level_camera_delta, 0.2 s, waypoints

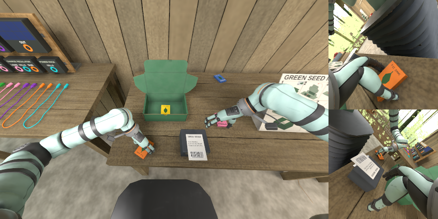R 228 415 227, 0 100 0, -100 0 7, 76, tips 13 -5 104, 17 84 105, 3 83 105. L -99 542 176, 0 100 0, -86 0 52, 71, tips 13 3 104, 18 -81 105, 4 -82 105. Base. Head 0 44. Camera 557, 0 80 60, 100 0 0

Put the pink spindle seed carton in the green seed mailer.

R500500500500500500499t500499500i500500500m500500500 L500500500500500500491t500495500i500504500m500505500 B500500500
